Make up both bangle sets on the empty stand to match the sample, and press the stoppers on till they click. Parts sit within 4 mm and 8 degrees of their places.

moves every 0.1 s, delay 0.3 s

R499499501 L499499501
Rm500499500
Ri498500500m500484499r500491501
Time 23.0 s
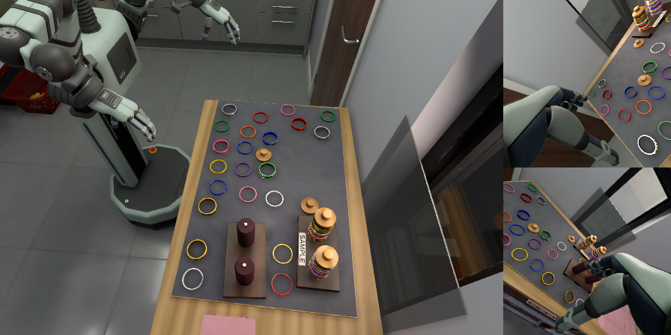C556 R428632370499600501598501478081t513490603i518589604m503590605r489590602e383585432 L474633462500600500402500522081t513510603i518411604m503411605r489410602e415590525

Ri496500500m500463488r500464495 L499500502
R499499502i496500500m501453468r502446473
Ri497500500m502464463r502456456
Rm501484473r502480460
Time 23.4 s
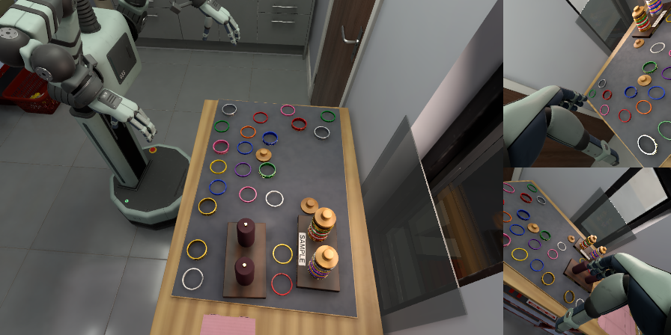C556 R428632370499600501598501478081t513490603i517589604m503580605r489584603e383585432 L474633462500600500402500522081t513510603i518411604m503411605r489410602e415590525

Rm501496488r501497478
Rm500498494
Rm500500496r500500497
R499497501m500500497r500500499 L499497501
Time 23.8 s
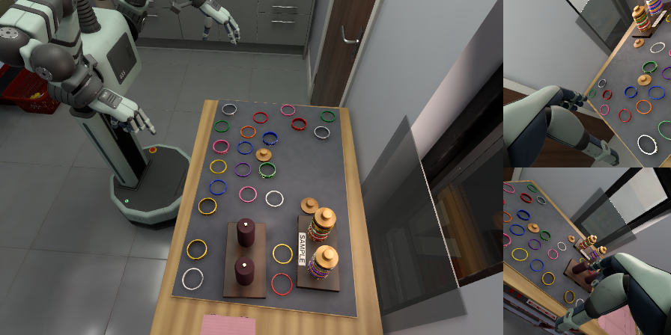C556 R428632371499600501598501478061t513490603i513589604m505537568r491534560e383585432 L474633462500600500402500522081t513510603i518411604m503411605r489410602e415590525

R499490502e501491500 L499490501e501492499
R499481502e501482500 L499481502e501482500
R499474502e501477499 L499475502e500477499
R499473501e499478498 L499473502e499478498
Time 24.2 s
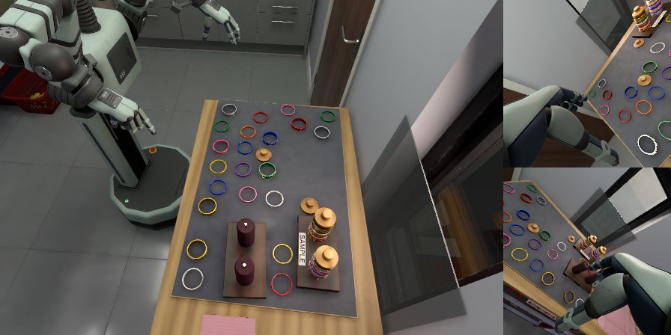C556 R428631370499600501598501478061t513489603i513589604m505537563r492534556e383585432 L474632462500600500402500522081t513510603i518411604m503411605r489410602e415590525

R499475501e499479498 L498475501e499479497
R499478501e501479499 L499478501e501479499
R499480501e502479500 L499480501e502480500
R499483502e503480501 L499483502e503480502
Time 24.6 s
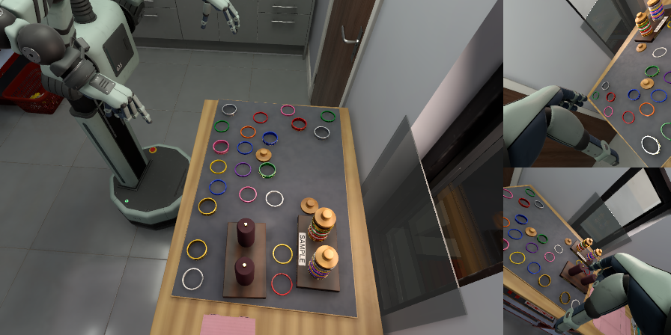C556 R428621370499600501598501478061t513489603i513589604m505537563r492534556e382576431 L474622462500600500402500522081t513510603i518411604m503411605r489410602e415581525

R499490502e504486501 L499490502e503486502
R499496502
hold
hold
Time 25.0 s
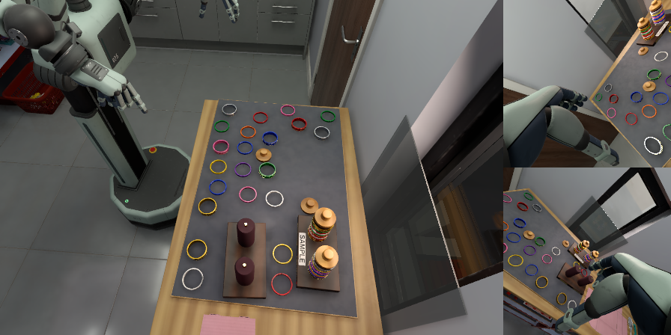C556 R428614370499600501598501478061t513489603i513589604m505537563r492534556e382567432 L474614462500600500402500522081t513510603i518411604m503411605r489410602e415572525

hold
hold
B502500506
B507501518
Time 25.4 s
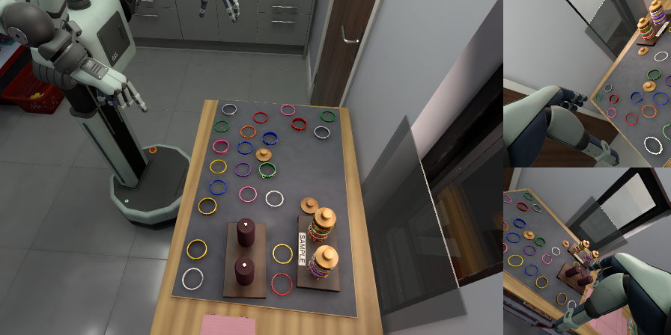C556 R429613370499600501598501478061t513489603i513589604m505537563r492534556e383566432 L474614462500600500402500522081t513510603i518411604m503411605r489410602e415571525

B514502535
B521503550
B526503562
B528504568
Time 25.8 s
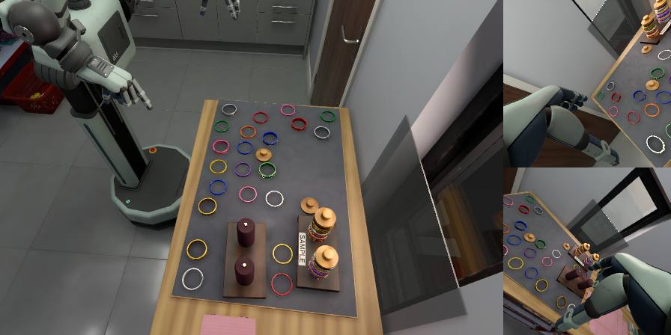C556 R433613373500600501598500481061t513489603i513589604m505537563r492534556e385566432 L475613466500600500402500518081t513510603i518411604m503411605r489410602e415571526

B528504570
B527504567
B524503560
B519503549
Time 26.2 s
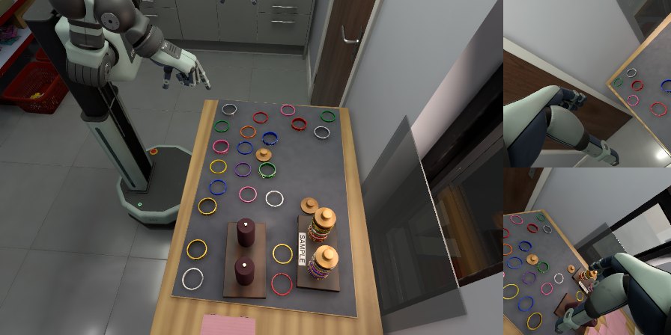C556 R466613389499600501600501500061t513489603i513589604m505537563r492534556e405566438 L490614489500600500400500500081t513510603i518411604m503411605r489410602e418571536

B513502534
B507501517
hold
hold
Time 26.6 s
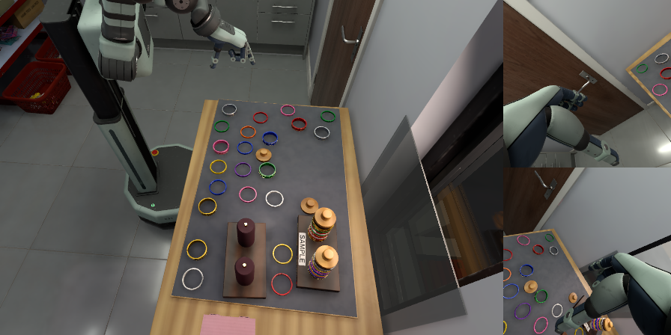C556 R488613407499600501599501515061t513489603i513589604m505537563r492534556e422566448 L497614509500600500401500485081t513510603i518411604m503411605r489410602e419571547

hold
hold
hold
hold
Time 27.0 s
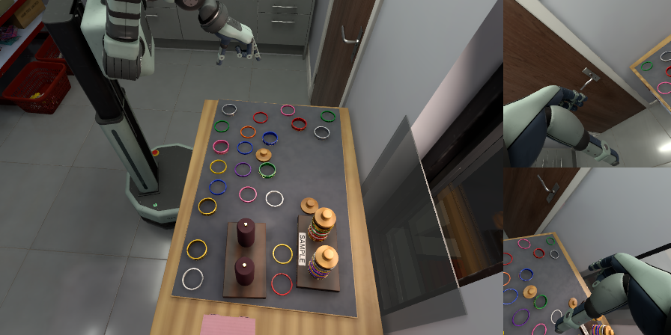C556 R491613411499600501598501518061t513489603i513589604m505537563r492534556e425566450 L497613513500600500402500482081t513510603i518411604m503411605r489410602e419571548

hold
hold
hold
hold
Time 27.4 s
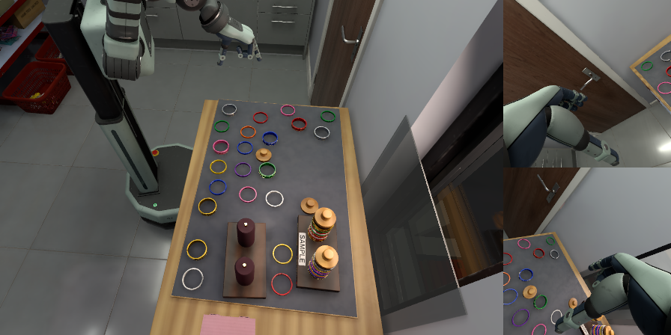C556 R492613411499600501598501518061t513489603i513589604m505537563r492534556e426566450 L498614513500600500402500482081t513510603i518411604m503411605r489410602e419571548

R497506497501503499500t500502501i500498501e498500500
R494515493503507498500t500505502i500495502
R490525488506511496500t500524504i500477504m500500498r500500498
R486532483507514495500t500502500i500499500m500500499r500500499
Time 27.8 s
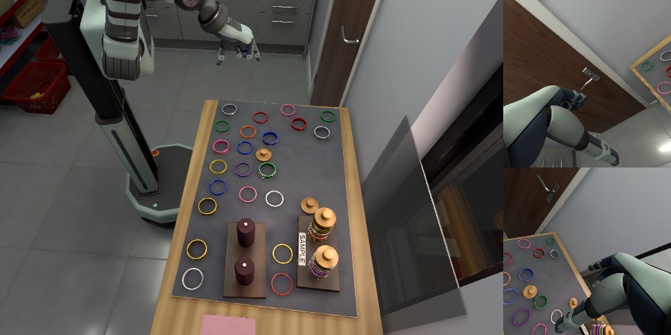C556 R491613411499600501598501517061t513489603i513589604m505537563r492534556e426566450 L497614513500600500402500482081t513510603i518411604m503411605r489410602e419571548

R485536480508516494500m500500501r500500501
R485537479508517494500t500490498m500500501r500500501
R485537480508517494500
R485538480508516494500e513503482
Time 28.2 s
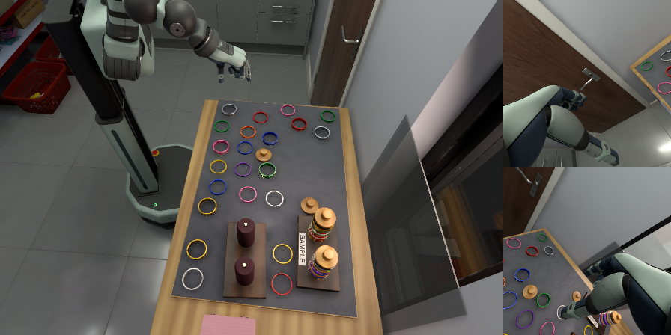C556 R488623406504600508600495503040t513503606i513575607m505537561r492534554e426566450 L498614513500600500402500482081t513510603i518411604m503411605r489410602e419571548

R485538480508516494500e517505477
R485537481508517494500e515506471
R485537481508517494500e510506466
R484538481508517494500e515512461
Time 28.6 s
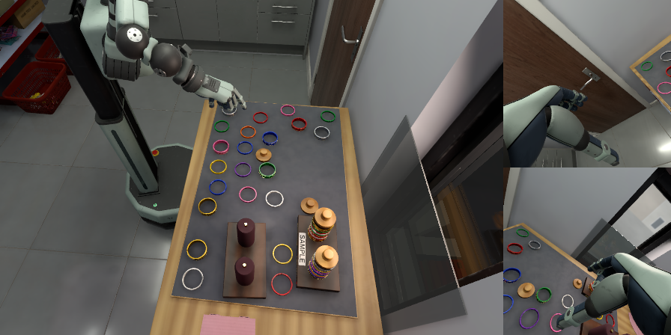C556 R482641396518597519596487474056t513493604i513586605m505537562r492534556e429567444 L497614513500600500402500482081t513510603i518411604m503411605r489410602e419571548

R484538481508516494500e518518457
R485538480508517494500e512519453
R486537481508517494500e503520449
R485537482508516494500
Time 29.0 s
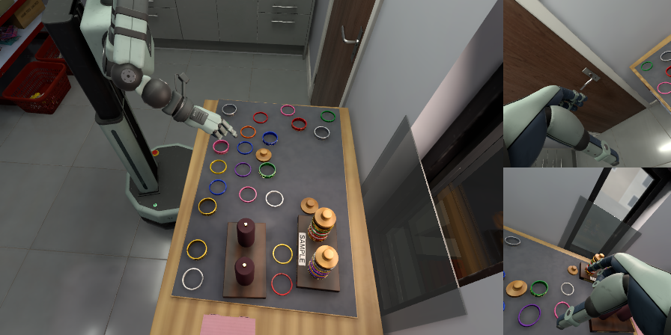C556 R477657388532592524585484450056t513493604i513586605m505537562r492534556e435570430 L497614513500600500402500482081t513510603i518411604m503411605r489410602e419571548

R484538482508516494500
R485537482508517494500
R485537481509517494500
R485538481509517494500
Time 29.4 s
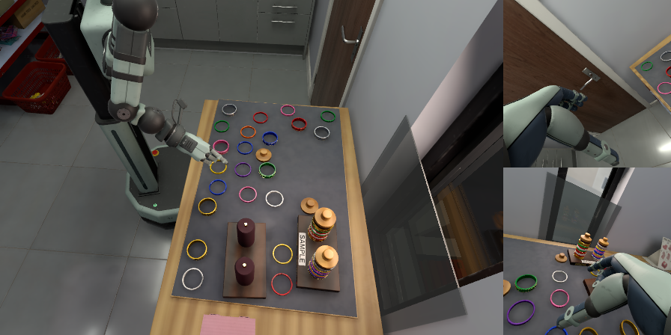C556 R472671380544586525571484431056t513493604i513586605m505537562r492534556e437579408 L498614513500600500402500482081t513510603i518411604m503411605r489410602e419571548

R485538482508517494500
R486537483508516494500
R486537483508516494500
R486536483507516494500
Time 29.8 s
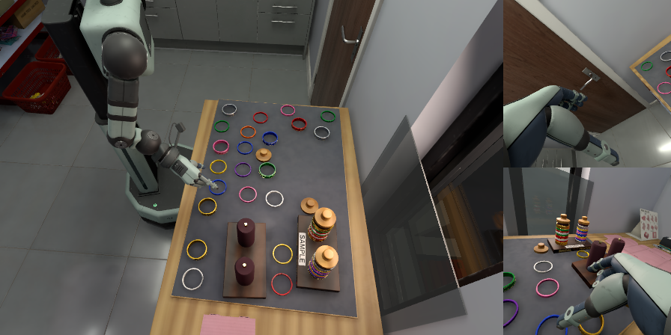C556 R467687372557579524550489414056t513493604i513586605m505537562r492534556e432593387 L497614513500600500402500482081t513510603i518411604m503411605r489410602e419571549

R488528487506513496500e493533486
R492519491504509497500e500522493
R495509496502505498500
R498502500
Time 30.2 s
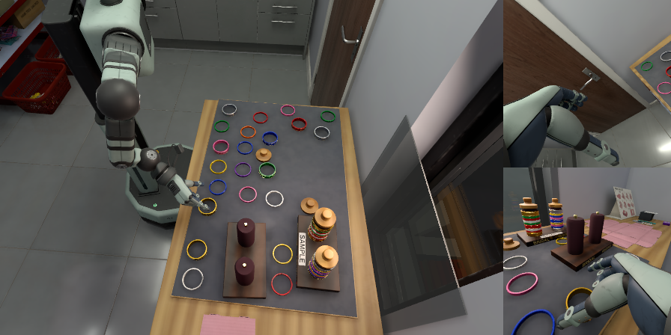C556 R462703364568571517528497404056t513493604i513586605m505537562r492534556e425611374 L497614513500600500402500482081t513510603i518411604m503411605r489410602e419571549

hold
hold
hold
hold
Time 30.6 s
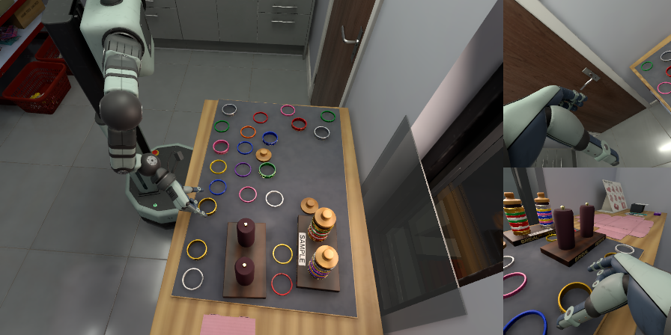C556 R460708361572568514520500402056t513493604i513586605m505537562r492534556e425618372 L498614513500600500402500482081t513510603i518411604m503411605r489410602e419571549

hold
R498498502
hold
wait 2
R499503501t500502500i500496501
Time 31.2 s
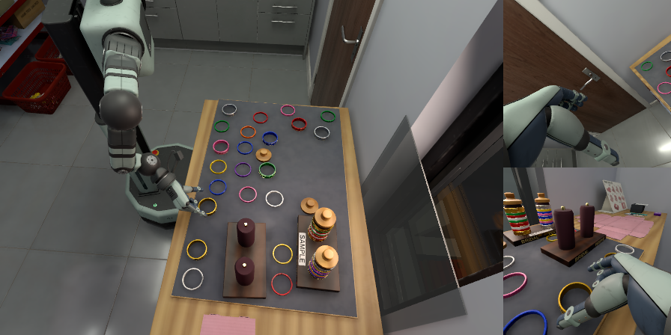C556 R460708361572568514520500402056t513493604i513586605m505537562r492534556e425618372 L498614513500600500402500482081t513510603i518411604m503411605r489410602e419571548

R500507501t500507502i500491502m500500499r500500499
R501510500t500501500i500498501m501500500r499500500
R500511501t500501500m500499500r500500501
R499511501t500499499m500500501r500500501
R499510501
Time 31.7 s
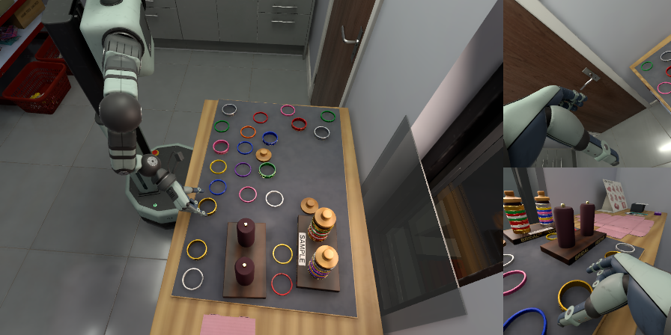C556 R460710361572568514520500402049t513497605i513580606m505537562r492534555e424619372 L497614513500600500402500482081t513510603i518411604m503411605r489410602e419571548

R499506501
hold
R499499501
hold
